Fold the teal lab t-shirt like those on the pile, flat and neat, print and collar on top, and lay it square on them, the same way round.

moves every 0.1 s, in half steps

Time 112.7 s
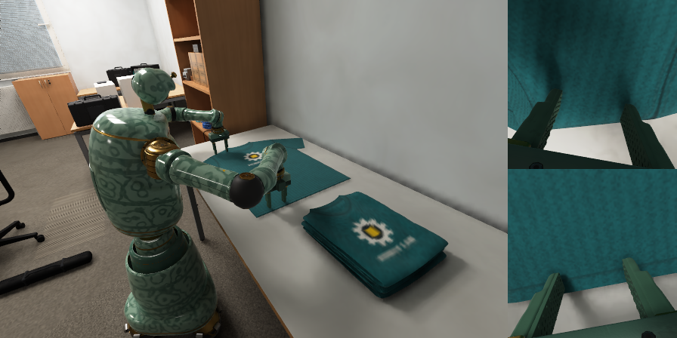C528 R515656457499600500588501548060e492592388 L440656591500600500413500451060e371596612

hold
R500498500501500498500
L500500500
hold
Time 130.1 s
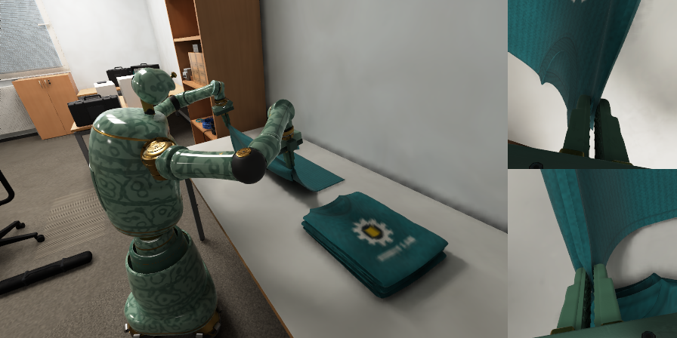C528 R530618464515599508586483548006e494577393 L454618600514599508414516452006e378581612

R475526484502500497500 L476526486502500497500
R476528486 L476528486
R476528489501500498500 L476528489501502498500
R477528487501500498500 L478530490502502497500
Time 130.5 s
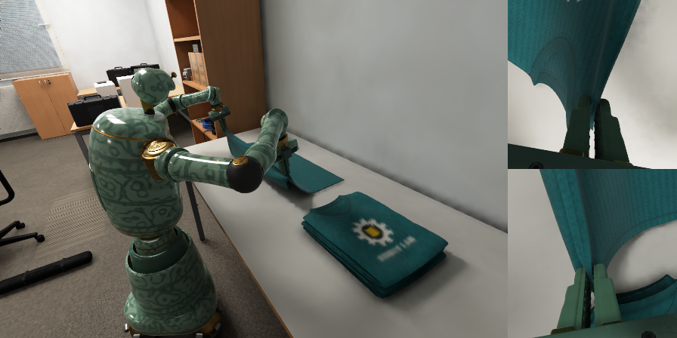C528 R526623462517598509586481548006e492580388 L450623597516598509414518452006e373584612

R477526487502500497500 L479528488
R479526488 L479526488
R486520492 L483520493
R490514494 L489516496501500498500
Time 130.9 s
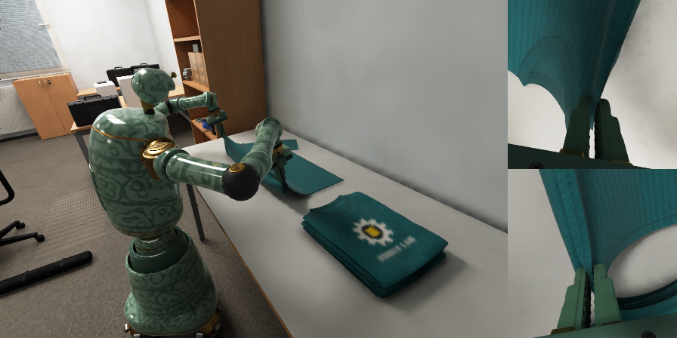C528 R521629459518598510586479547006e489583384 L446629595518598510414520453006e368586613

R495506497
R497502498
hold
hold
hold
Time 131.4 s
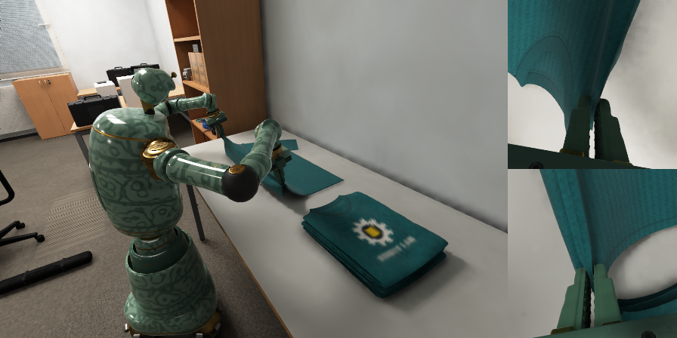C528 R520630459518598510586479547006e489583384 L445630595518598510414521453006e367587613

hold
L498498499
hold
hold
L497498501
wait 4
R497506496501500498500 L497506498
R494516494 L495516497
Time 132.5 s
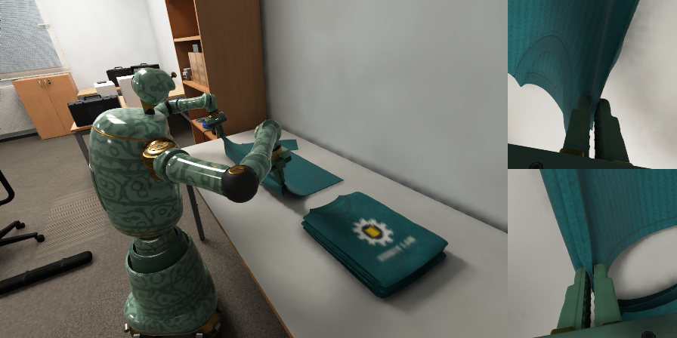C528 R520631459519598510585479547006e489584383 L445631595518598510414521453006e367587613

R490524494501500498500 L490524494501498498500
R486526492501500498500 L485526494
R481522489501500498500 L480524491
R479520488 L479522488
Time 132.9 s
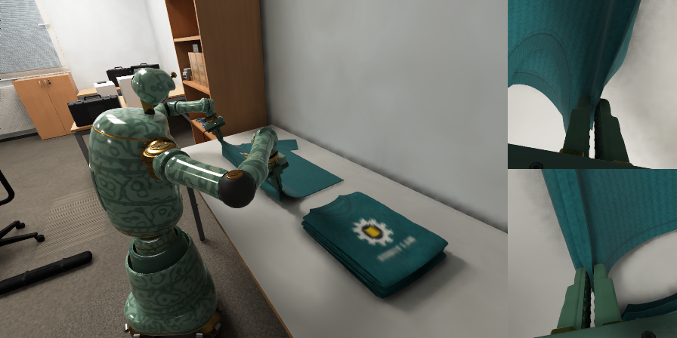C528 R517637457520597511585477547006e487586381 L441637593519598511415522452006e364589613

R476516486 L476518486
R472516484 L474516485
R470514483 L469514485
R470514483 L470514483
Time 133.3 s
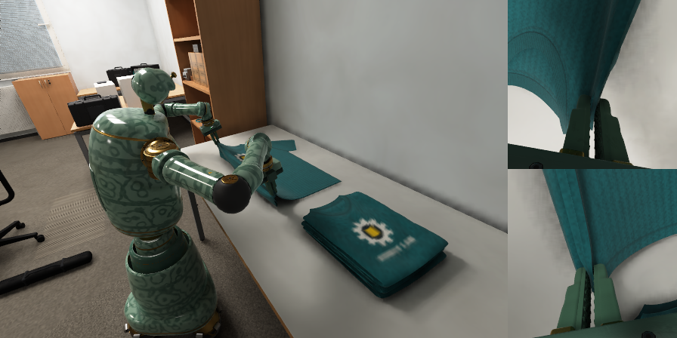C528 R511640454520597511585477547006e484587377 L436640590519598511415522452006e360590612

R472514484 L469514485
R472514484 L471514486
R472516484 L472516484
R474516485499500502500 L474516485501500503500
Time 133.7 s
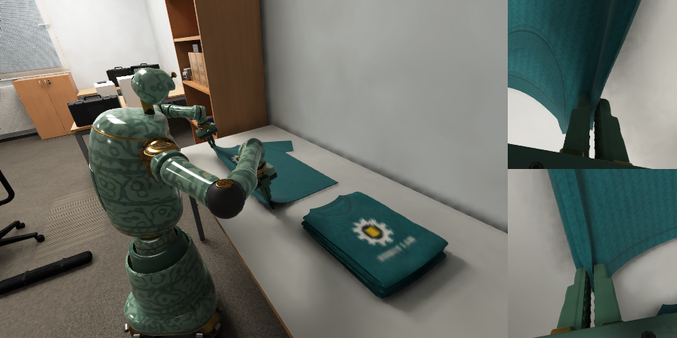C528 R506644451520597511585478547006e480587373 L430644587519598510415522452006e355590612

R477512487 L479512488
R483508490499500502500 L483510493499500502500
R490504494 L489506496
hold
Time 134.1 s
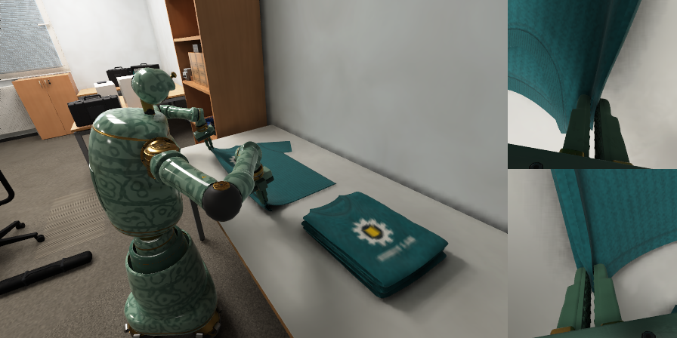C528 R503646449519598511586479547006e479588372 L427646585518598510415521452006e352590611

hold
hold
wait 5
R496502495497500501500 L495502497500502500500
R491506492 L491506492499502502500
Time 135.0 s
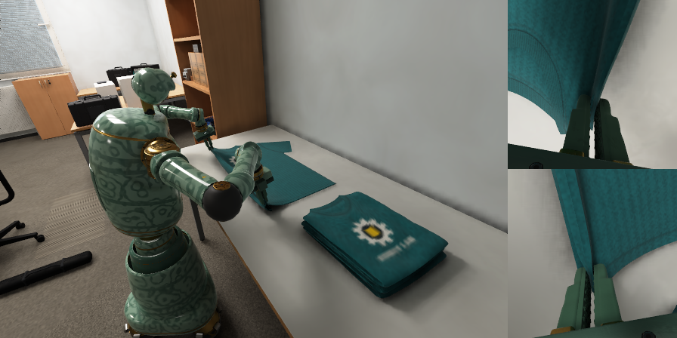C528 R502646449518598510586479547006e479588372 L427646585518598510414520453006e352590611

R483510490498500503500 L484510491
R481512489 L481510489499500502500
R479512488499500502500 L479512488499500502500
R479512488499500502500 L481514489501500503500
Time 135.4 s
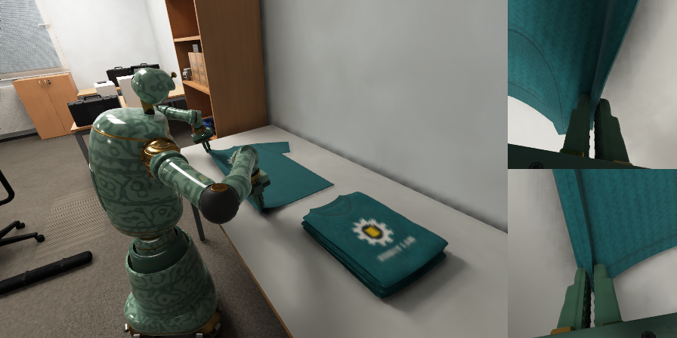C528 R498649447516598509586481548006e477588370 L423649583517598509414519453006e350591611

R481514489498500503500 L480514491500500504500
R483514490 L480514491498500503500
R481514489498500503500 L481514489
R481514489 L481514489499500502500
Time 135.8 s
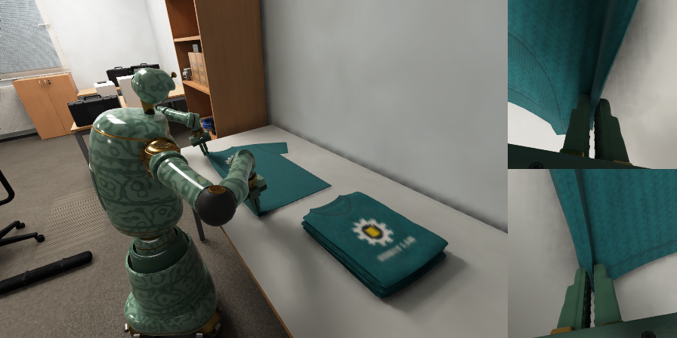C528 R495652445514599508586484548006e475588369 L419652580515599508414517452006e348591610

R483514490498500503500 L483514490498500503500
R482516492 L483516490498500503500
R483514493498500503500 L484514491498500503500
R488510493 L488512493
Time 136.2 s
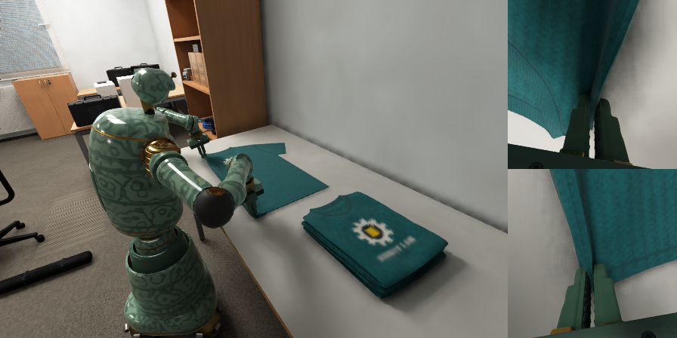C528 R491655443512599507587486548006e474589368 L416655579512599507413514452006e347592610

R493506496
L497502498
hold
hold
hold
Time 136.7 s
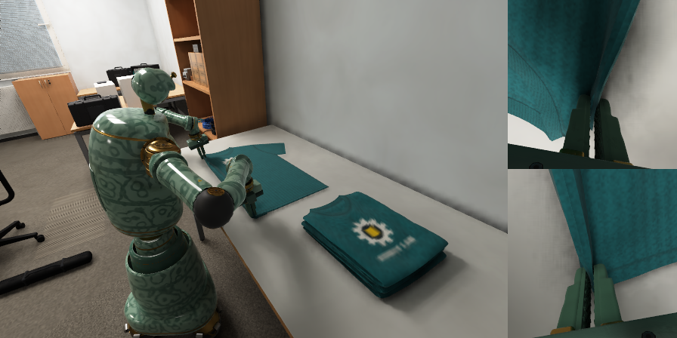C528 R491656443512599507587486548006e474589368 L416656578512599507413514452006e347592610

R500498500500500500510 L500500500499500502509
hold
L500498500500500500500
hold
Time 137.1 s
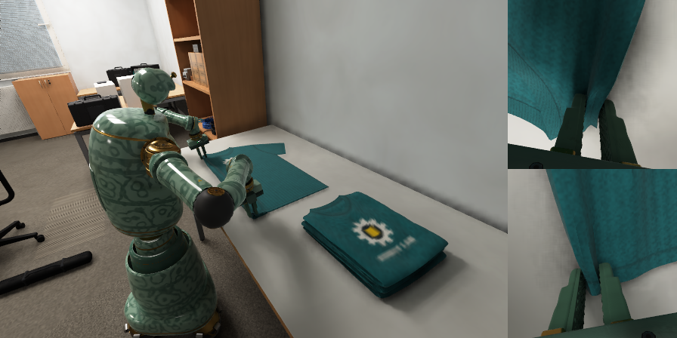C528 R491656443512599507587486548016e474589368 L416656578512599506413513452015e347592610

hold
R498498499
R497496498499498502516 L497498501499500502516
R495494497 L494494499498500503500
R493492496497500505508 L491492495497498505516
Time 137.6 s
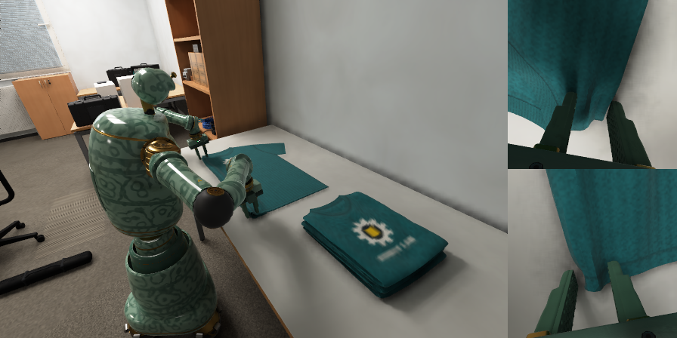C528 R490655442511599506586487549032e474589368 L415655578511599506413512452031e347592610

R490490494495500509500 L489490491496500507500
R488486493494500510505 L488486493495500509505
R488482493495500509500 L488480493495500509500
R490476494495500509505 L488474493495500509505
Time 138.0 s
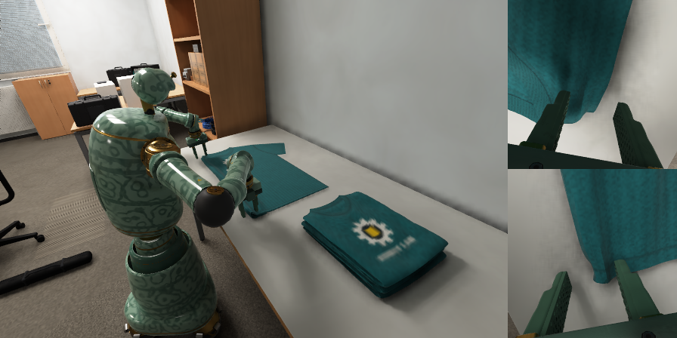C528 R488652441505600503587494549045e474588368 L413652577505600503413506451045e347591610

R493468496496500507500 L494468494496500507500
R498466499494500506500 L498466499496500507500
R500478500 L502476501
R500492500499500502500
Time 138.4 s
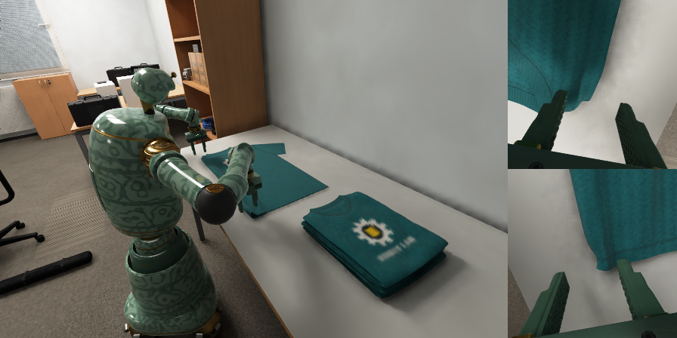C528 R488646441501600500587499549050e476587369 L412646576501600500413501452050e348589610

hold
L498500499
hold
hold
R510494506 L510496506
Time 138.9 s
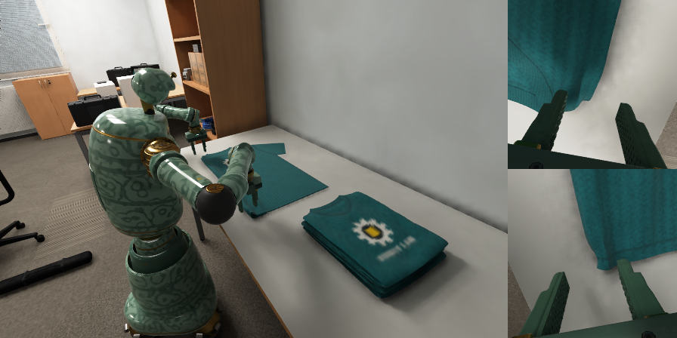C528 R487646441500600500587500549050e475587369 L412646576500600500413500452050e348589610

R523490513 L524490511
R538486522 L538484519
R550482530500500500503 L549482527502500501503
R560480536 L560480532
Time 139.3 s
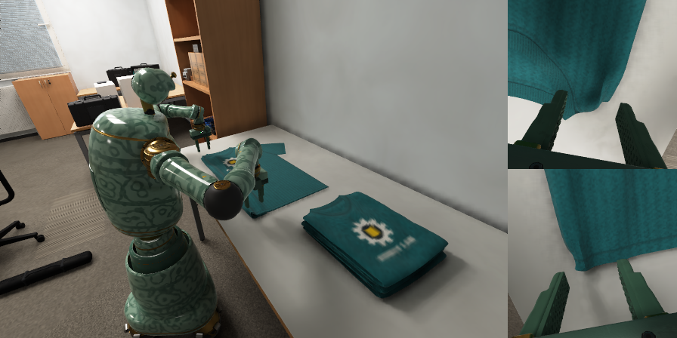C528 R495643445500600500587500549053e480587373 L419643580500600500413500452052e354590612

R566482537 L569482536500500500500
R570484539 L571484537
R571488542e539492549 L571488537
R571492542 L571492537e557496500
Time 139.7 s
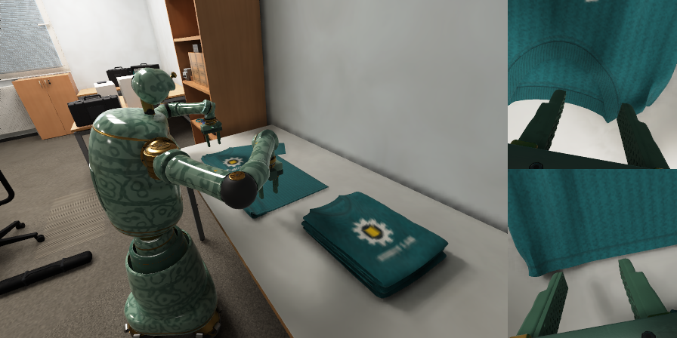C528 R509640454500600500587500549053e489587383 L434640588500600500413500452053e367591613

R570496539501502498503 L570496539501500498503
R568500538 L568498538
R568504538 L567504535
R568508538 L569510536
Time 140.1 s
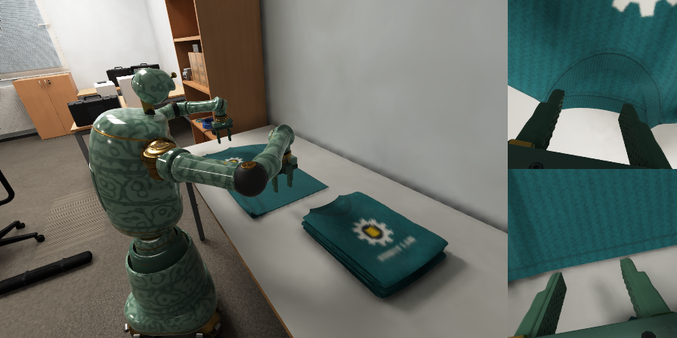C528 R524640462500600500588500548056e495586395 L449640596500600500413500452056e379591612

R568512538500500500503 L569514536
R568518538 L566516537502500501500
R566520537 L565520536502500501503
R559522533 L559522533
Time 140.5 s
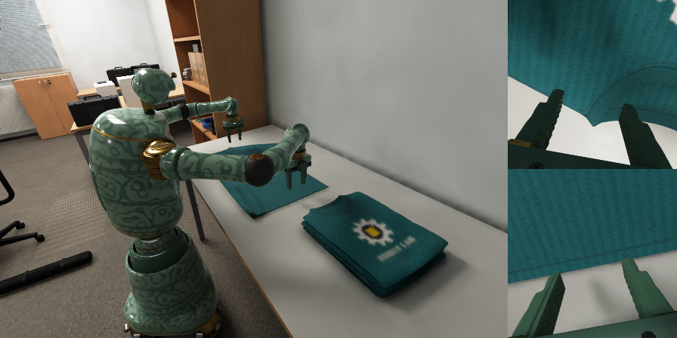C528 R538643470499600500588501548059e500587408 L463644604498600500412498452059e392593608

R551522528 L551520528
R538518522 L538516522
R526514515 L526512515
R514506508 L512506507
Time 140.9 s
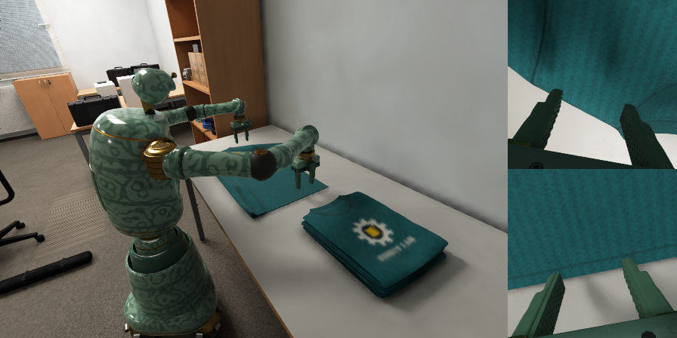C528 R546647475499600500588501548059e502589418 L472647609499600500413499452059e401595604

L503502502
hold
R498500499
hold
